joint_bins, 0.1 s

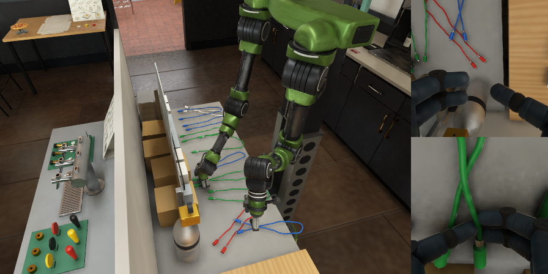R joints -40 13 44 -34 -82 -46, 387 -41 -1, 1 0 -100, -17 99 0, 2, tips 0 -11 128, 12 7 130, -12 9 130. L joints 39 -10 134 -17 -99 -147, 309 424 350, 0 -18 -98, 20 96 -18, 23, tips 0 20 129, 12 -19 131, -12 -19 130. Torso joints 816. Base. Camera 590 912 1229, -17 -73 -66, -97 25 -2

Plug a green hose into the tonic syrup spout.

121 126 131 123 130 123 0 128 128 128 128 128 128 128 128 128 128 128 128 128 128 128 46 128 128 128 128 128 128 128 128 128 128 128 128 128
